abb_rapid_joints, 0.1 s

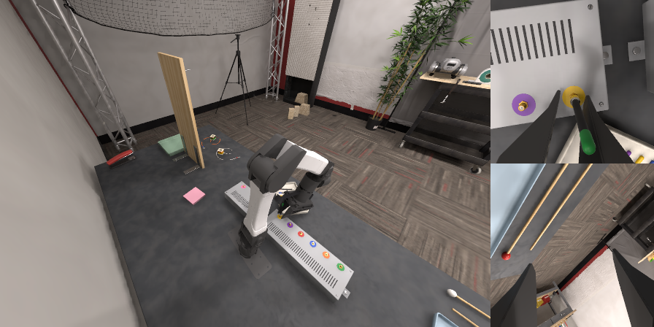R joints -9 -27 125 35 81 30, 363 -298 176, 74 4 -67, 37 81 46, 75. L joints 2 7 117 75 94 -9, 231 312 65, -32 7 -95, 21 98 1, 24. Camera -112 70 656, 44 63 -64, 82 -57 0
T_ROB_R: MoveAbsJ [-8.8,-27.2,125.0,35.1,81.1,30.2], vmax, fine, tool0;
T_ROB_R: g_MoveTo 75.0;
T_ROB_L: MoveAbsJ [1.9,6.9,116.5,75.1,93.5,-9.4], vmax, fine, tool0;
T_ROB_L: g_MoveTo 23.9;

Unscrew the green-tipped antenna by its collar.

T_ROB_L: MoveAbsJ [9.5,4.4,119.3,73.6,97.7,-23.0], vmax, fine, tool0;
T_ROB_L: g_MoveTo 23.5;
